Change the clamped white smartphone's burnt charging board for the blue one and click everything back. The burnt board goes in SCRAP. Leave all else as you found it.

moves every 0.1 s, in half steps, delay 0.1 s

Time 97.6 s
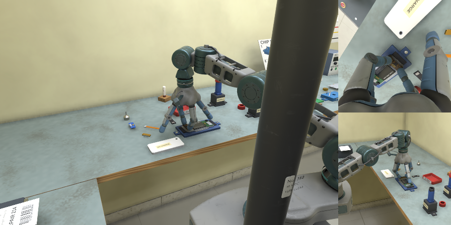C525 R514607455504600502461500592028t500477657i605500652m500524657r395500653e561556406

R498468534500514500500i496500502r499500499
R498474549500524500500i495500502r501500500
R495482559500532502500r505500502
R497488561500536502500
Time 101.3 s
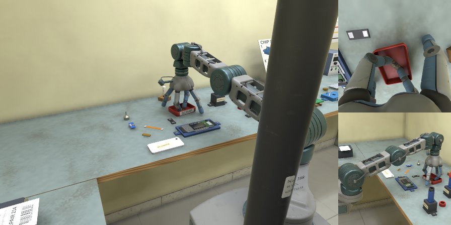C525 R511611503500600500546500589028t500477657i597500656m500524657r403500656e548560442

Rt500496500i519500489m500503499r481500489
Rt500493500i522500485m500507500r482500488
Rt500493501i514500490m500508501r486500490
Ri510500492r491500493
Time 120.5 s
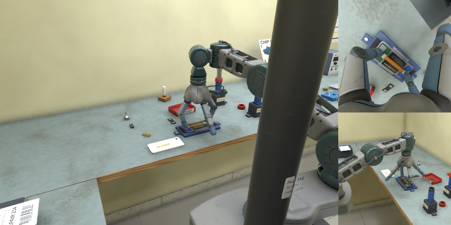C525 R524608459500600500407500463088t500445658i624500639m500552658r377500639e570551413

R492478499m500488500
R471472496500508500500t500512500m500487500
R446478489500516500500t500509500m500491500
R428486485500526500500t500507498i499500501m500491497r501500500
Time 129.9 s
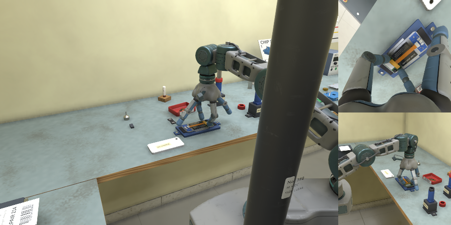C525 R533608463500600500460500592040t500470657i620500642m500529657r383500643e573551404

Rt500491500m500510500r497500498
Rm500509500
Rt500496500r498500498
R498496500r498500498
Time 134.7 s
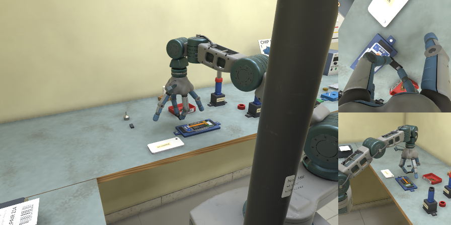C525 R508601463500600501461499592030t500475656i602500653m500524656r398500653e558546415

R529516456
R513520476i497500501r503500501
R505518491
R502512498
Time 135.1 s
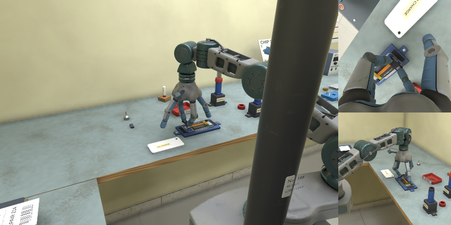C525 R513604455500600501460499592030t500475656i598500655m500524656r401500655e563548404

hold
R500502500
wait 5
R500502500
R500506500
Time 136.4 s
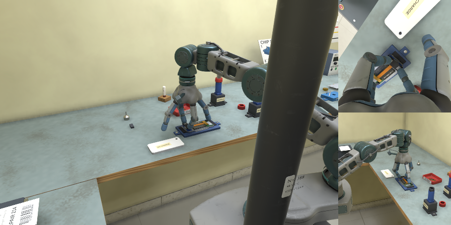C525 R514606455500600500461500592030t500475656i598500655m500524656r402500655e563550404

R500508500
R500510500
R500516500
R500520500
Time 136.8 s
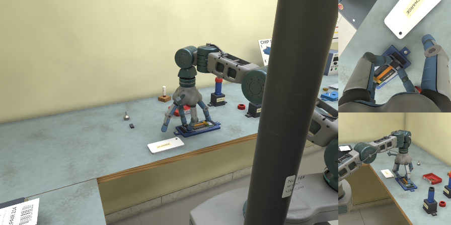C525 R514607455500600501460499592030t500475656i598500655m500524656r402500655e563552404

R500526500
R500530500
hold
hold
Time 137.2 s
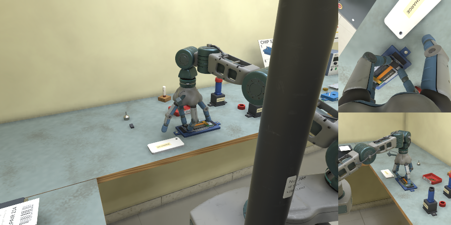C525 R514608454499600501461499592030t500475656i598500655m500525656r402500655e563553404

R498512502
R498498502
R500496500
R500496500
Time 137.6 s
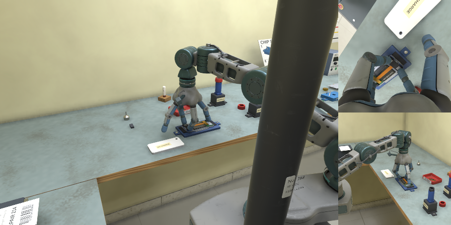C525 R514608455500600500460500592030t500475656i598500655m500524656r402500655e563552404

hold
hold
R500498500t500513494i502500499m500479489r498500499
R500500500t500503498i512500494m500492496r490500495
Rt500491501i517500490m500508501r480500488
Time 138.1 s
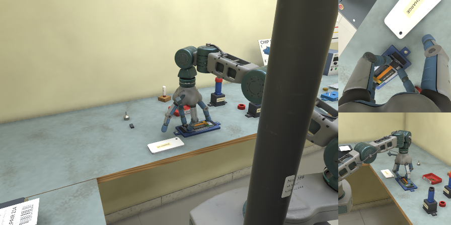C525 R514608455500600500460500592030t500475656i598500655m500524656r402500655e563552404

Rt500487501i520500487m500514501
Rt500485502i517500488m500517502r486500490
Rt500492501i512500491m500511501r491500493
Rt500498500m500504500r493500494
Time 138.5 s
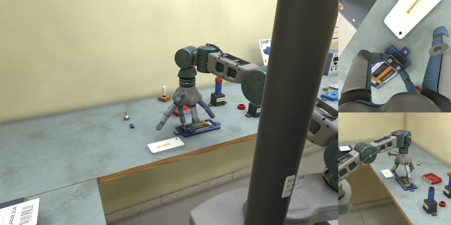C525 R514608455500600500460500592056t500462657i620500642m500537657r382500643e563552404

R500494498t500498500m500502500
R498482496t500499500r497500497
R488472485
R467472460
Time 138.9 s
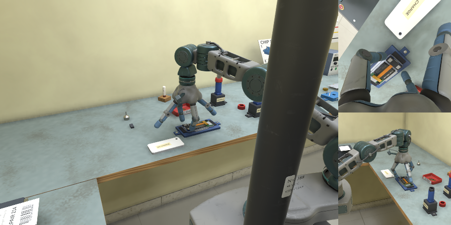C525 R513605454500600500461500592061t500460657i624500638m500540657r377500638e563550404

R445478432
R433488418r500500501
R433500418
R440506425
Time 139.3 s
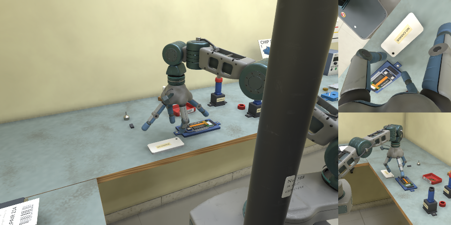C525 R502601440500600500461500592061t500460657i624500638m500540657r376500638e559546398

R452512439e478504487
R471518463
R486518484
R495514495r500500499
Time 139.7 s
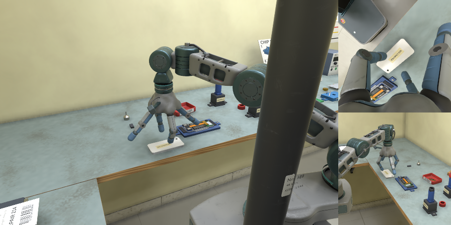C525 R493604429500600501461500592061t500460657i624500638m500540657r376500639e554548393

R498508498
hold
hold
hold
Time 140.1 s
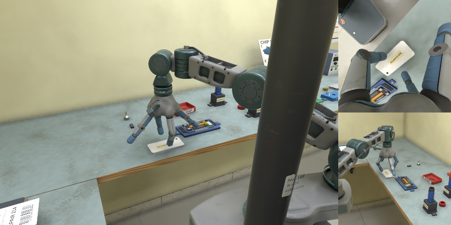C525 R493605428500600500460500592061t500460657i624500638m500540657r376500638e553550393

R502508500t500503500m500497500
R504518498t500505500m500495500
R502522498498502500500t500505500
R502518500t500505500m500495500
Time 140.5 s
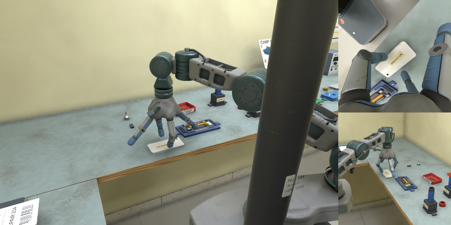C525 R493608428500600500461500592054t500463657i624500638m500537657r376500638e553551393

R502514500500500500500t500505500m500495500
R500510500t500505500
R498506500t500505500m500495500
R500504500t500505500m500496500
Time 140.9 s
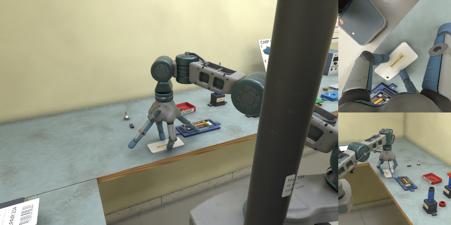C525 R493610428500600500461500592044t500469657i624500638m500532657r376500638e553554394

Rt500505500m500495500
Rt500506500m500495500e501502508
Rt500505500m500498500
Rt500504498m500494497
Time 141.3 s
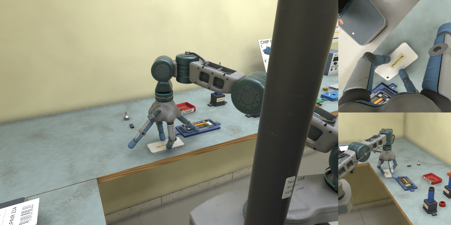C525 R493610428500600500461500592038t500473658i624500638m500530658r376500638e553554394

Rt500511495i497500503m500483493r503500503e498506512
Rt500517491i493500506m500473487r506500506
Rt500518491i493500506m500471486r507500506
Ri493500506r508500506
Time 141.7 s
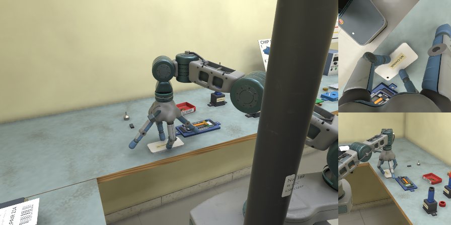C525 R493610428500600500461500592038t500473657i620500641m500530658r380500642e553554396

Ri493500505r507500506
Ri493500505r507500505
R500502500i493500505r507500505
R500490500i493500505r506500504
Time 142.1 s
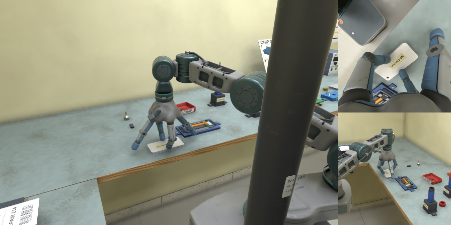C525 R493610428500600500461500592038t500473657i612500648m500530658r388500648e553554396

R505472505i493500505r506500504
R525454523
R548450544i499500500
R566462564i503500498
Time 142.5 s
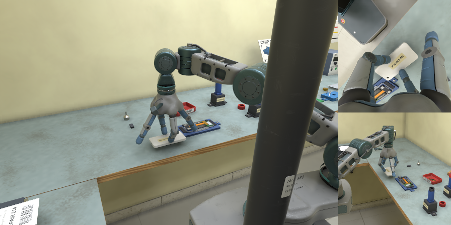C525 R496604431500600500461500592038t500473657i605500653m500530658r394500652e555549397

R576480573
R580492577i498500501
R580498577i498500501
R576504573
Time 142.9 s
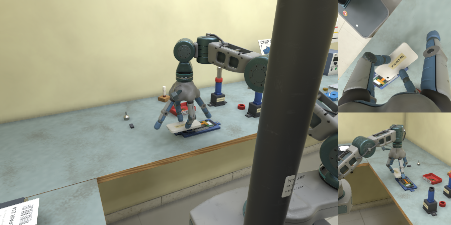C525 R513600447500600500461500592038t500473657i607500652m500530658r395500653e564543403

R566508564i498500501
R546512545i497500501
R525514525
R509514511i497500502
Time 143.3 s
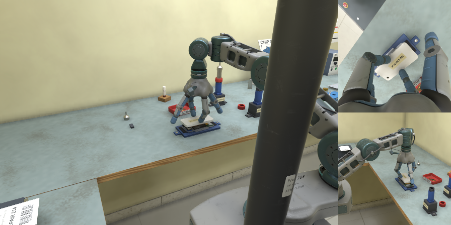C525 R525602458500600499461500592038t500473657i603500653m500530658r395500653e571544409

R502510504i495500502
R500506500
Ri498500501
Ri498500501
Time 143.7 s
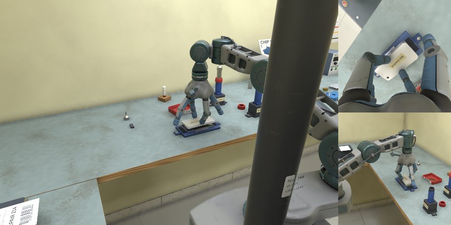C525 R526604459500600500461500592038t500473657i598500655m500530658r395500653e571547410

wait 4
R498504498
R498508496
R500510498
R500510498
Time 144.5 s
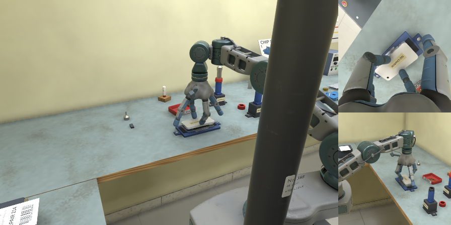C525 R525604459500600500461500592038t500473657i597500656m500530658r395500653e571548410

R500510500
R500508500
R500510500
R500512500
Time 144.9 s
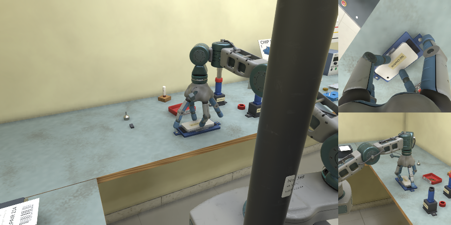C525 R525606459500600500461500592038t500473657i597500656m500530658r395500653e571550410

R500516500
R500520500
R500524500
R498528500
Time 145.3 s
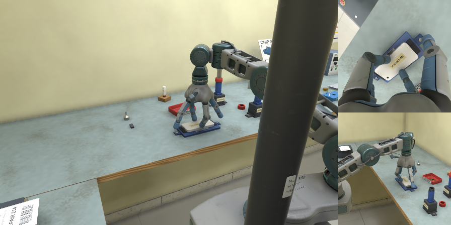C525 R525607459499600501461499592038t500473657i597500656m500530658r395500653e571551409

hold
hold
R500512500
R500498500
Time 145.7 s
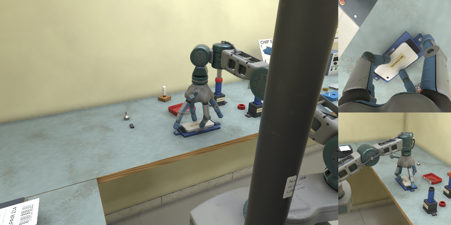C525 R525607459499600501461499592038t500473657i597500656m500530657r395500653e571552409

R500496498
R500496498
hold
hold
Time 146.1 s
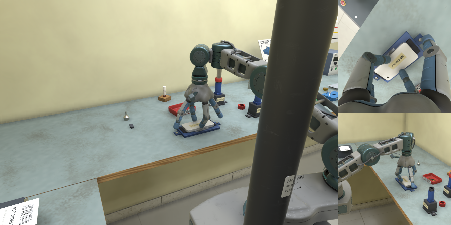C525 R525607459500600500461500592038t500473657i597500656m500530658r395500653e571551409

R500498498t500516493i502500499m500475488r498500498
R500500498t500504497i513500493m500489494r491500494
Rt500491500i519500488m500506499r489500492
Rt500486501i520500487m500512500r484500488
Rt500484502i514500490m500514501r488500490
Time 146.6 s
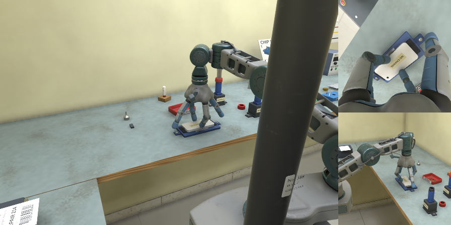C525 R525607459500600500461500592039t500472656i607500651m500530657r388500648e571551409

R500500500t500492501i510500492m500509501r494500494
Ri506500494r496500496
Ri504500496
Re498498486
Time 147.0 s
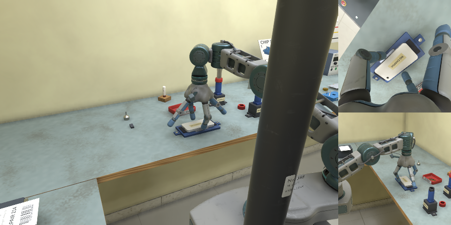C525 R525607459500600500461500592065t500458658i622500640m500542657r378500640e571550409

Re497498478
Re495498472
hold
Re491498477
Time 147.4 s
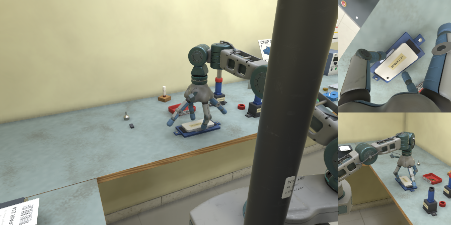C525 R525607459500600499461501592065t500458658i624500638m500542657r376500638e570550406

hold
Re490488481
Re490474485
Re497460492
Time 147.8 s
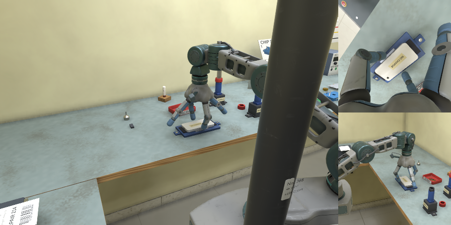C525 R525607459499600499461500592065t500458658i624500638m500542657r376500638e569548402

Re500452502
Re505448505
Re505446509
R500498500e505450509
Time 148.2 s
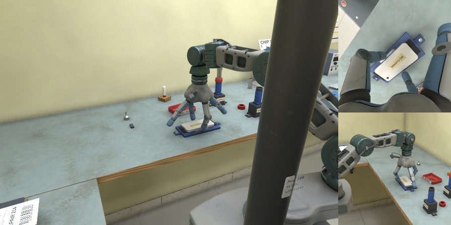C525 R525607459500600500461500592065t500458658i624500638m500542657r376500638e569538402

Re503456510
Re501462510
Re501464508
Re499460510
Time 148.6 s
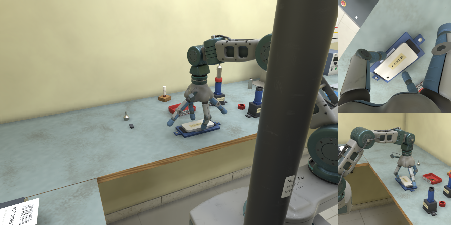C525 R525607459500600500461500592065t500458658i624500638m500542657r376500638e570529404

Re497464510
hold
hold
R502490500
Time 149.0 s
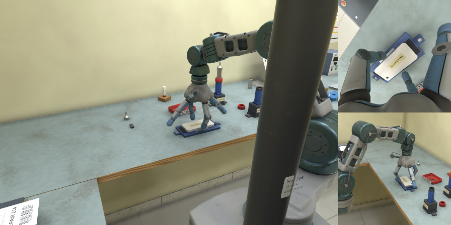C525 R525607459500600500461500592065t500458658i624500638m500542657r376500638e570522405

R500478500
R500470498
R500466498e497470494
R500456498506500503500
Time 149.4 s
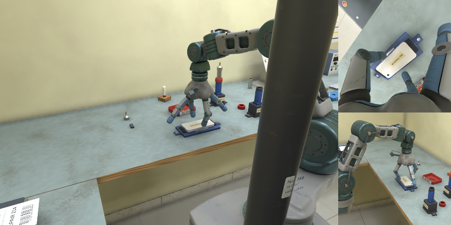C525 R525603459500600500461500592065t500458658i624500638m500542657r376500638e570521405

R500448496515500506500
R505448489525500509500
R504456487533500510500
R504462485535500510500
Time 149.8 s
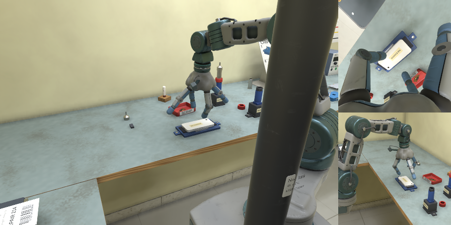C525 R525593458495599511461488591065t500458658i624500638m500542657r376500638e575515398

R506462483536500512500
R508464481536500512500
R507464479536500512500
R507466477536500512500
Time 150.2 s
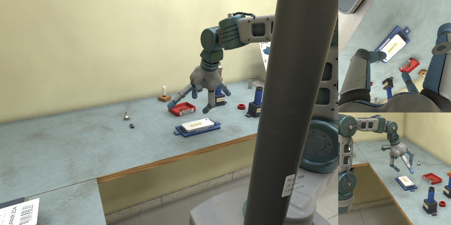C525 R526585455487592536463462585065t500458658i624500638m500542657r376500638e586511383

R507468477534500512500
R509470475534500512500
R509470475534500512500
R509472475531500510500
